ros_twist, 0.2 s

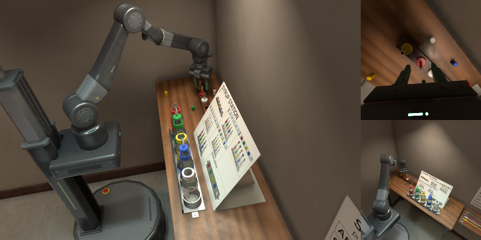R 630 235 83, 0 0 -100, 76 -65 0, 54. Base. Camera 425 -963 892, 4 76 -65, 98 -15 -11

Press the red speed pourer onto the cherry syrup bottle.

twist: {linear: {x: -0.002, y: -0.001, z: -0.119}, angular: {x: 0.00, y: 0.00, z: 0.00}}
gripper: {position: 0.054}
cmd_vel: {linear: {x: 0.000, y: 0.000}, angular: {z: 0.00}}
